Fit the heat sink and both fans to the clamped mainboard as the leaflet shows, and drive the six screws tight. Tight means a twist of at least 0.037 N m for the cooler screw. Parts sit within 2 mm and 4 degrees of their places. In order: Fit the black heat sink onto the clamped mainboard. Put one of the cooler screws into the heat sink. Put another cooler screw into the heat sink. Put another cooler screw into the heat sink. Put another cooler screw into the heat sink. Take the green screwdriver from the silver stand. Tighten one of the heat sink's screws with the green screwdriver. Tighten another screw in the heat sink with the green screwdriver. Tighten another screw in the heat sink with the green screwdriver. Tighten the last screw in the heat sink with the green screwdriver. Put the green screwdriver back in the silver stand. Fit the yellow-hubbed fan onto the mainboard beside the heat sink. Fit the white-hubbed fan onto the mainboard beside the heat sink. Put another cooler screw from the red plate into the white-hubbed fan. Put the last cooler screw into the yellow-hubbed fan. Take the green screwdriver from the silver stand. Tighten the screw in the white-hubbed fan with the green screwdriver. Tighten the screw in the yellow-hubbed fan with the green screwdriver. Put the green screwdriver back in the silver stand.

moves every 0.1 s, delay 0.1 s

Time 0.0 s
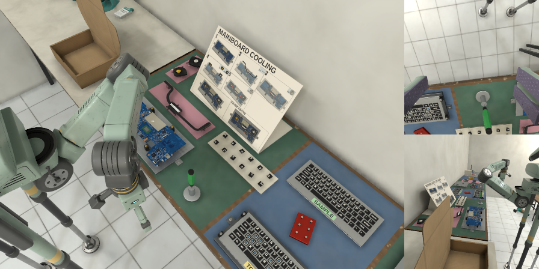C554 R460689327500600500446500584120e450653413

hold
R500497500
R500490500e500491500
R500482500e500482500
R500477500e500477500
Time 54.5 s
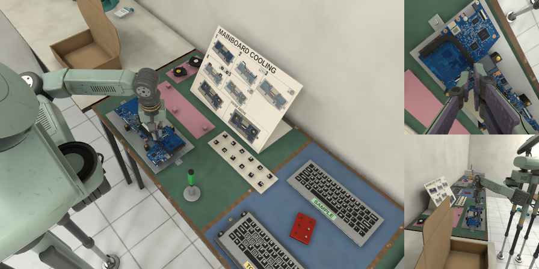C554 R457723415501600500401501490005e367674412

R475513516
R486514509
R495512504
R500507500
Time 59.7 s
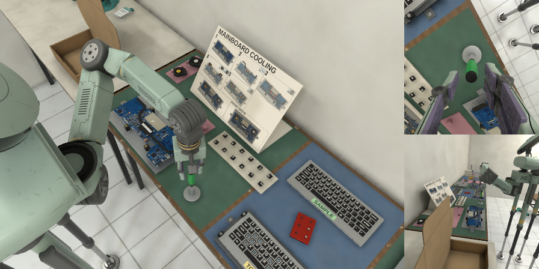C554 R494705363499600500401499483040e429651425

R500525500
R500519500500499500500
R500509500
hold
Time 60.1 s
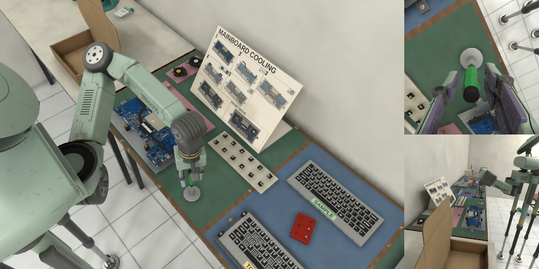C554 R494714363499600499402499479040e430653427

R500500500
hold
R500500500500500500460
hold
hold
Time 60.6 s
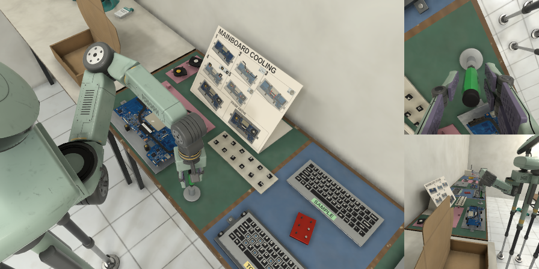C554 R494714363499600499402499479038e430653427

hold
hold
hold
hold
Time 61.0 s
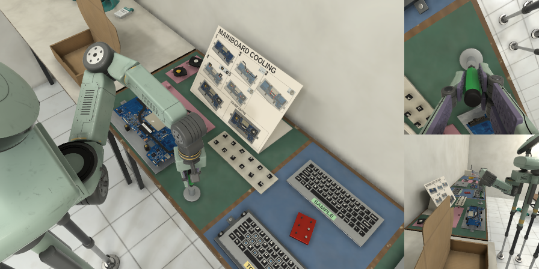C554 R494714363499600499402499479020e430653427

hold
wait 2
R500496500
R500491500
R500483500
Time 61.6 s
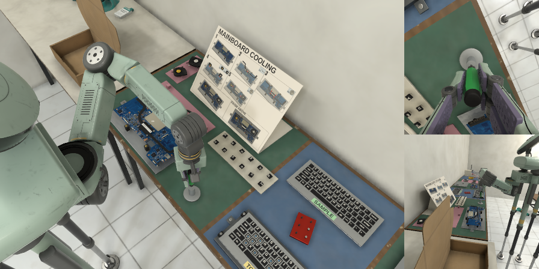C554 R494713363499600499402499479020e430653426

R500477500
R500471500
R499469501500498500500
R497473505500489500500e491491497
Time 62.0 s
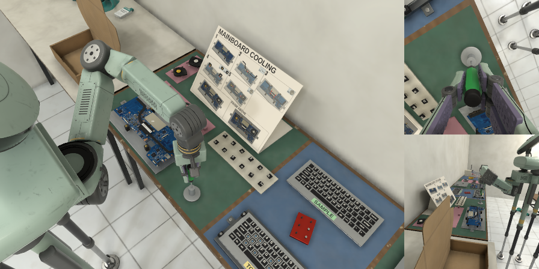C554 R494703363499600499402499479020e428649425

R494482512500477500500e487500500
R488490523500461500500e470499499
R483495531500450500500e456496496
R480497537500443501500e452500496
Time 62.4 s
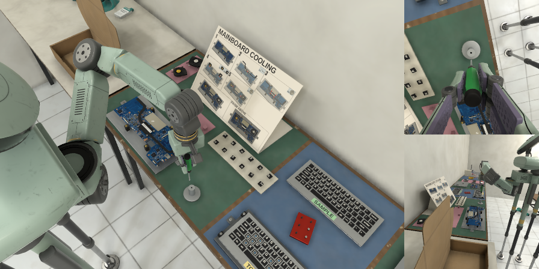C554 R491696369500600499418499443020e417648424

R480499537500441501500e452498492
R481501537501442501500e456499491
R479500536501441501500e457500489
R478500535501442500500e457496484
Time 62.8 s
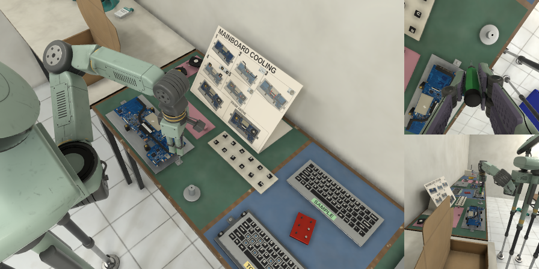C554 R482696384500600499486499401020e398648421

R477500535501442500500e460500485
R476500535501441501500e462497482
R476500533500442500500e467503484
R473500533500440501500e467501481
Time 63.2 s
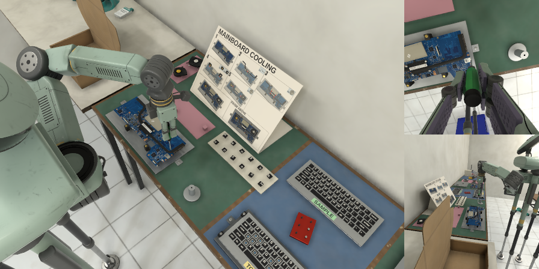C554 R472696399501600500564499423020e382648413

R473500531500442500500e470504483
R472500530500443501500e472501481
R470500530500441501500e473498478
R469500529500441501500e475502480
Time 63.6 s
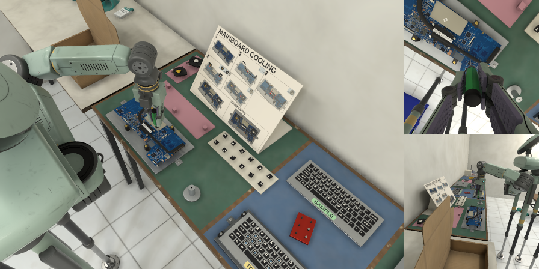C554 R461696411501600499600499495020e370649405

R469501528501441501500e477498478
R469504527500442501500e479505483
R470507527500442501500e482501482
R474513523500445500500e485499482
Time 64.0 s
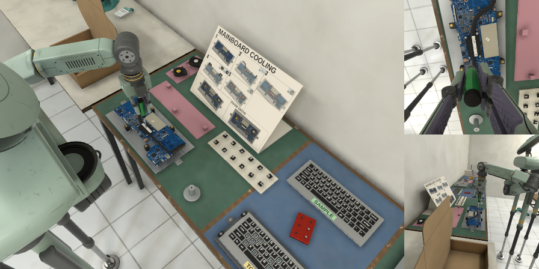C554 R448697422500600500571500570020e361650398

R480517518501453500500e489506490
R488517510501467500500e492512498
R495515505500480500500e496509501
R499508501
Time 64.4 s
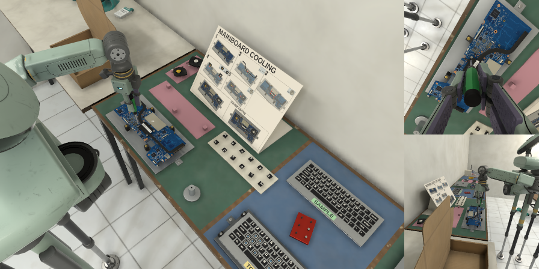C554 R441704429500600500520500598020e357653395

R501502500500498500500
hold
R500500500
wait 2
R500501499
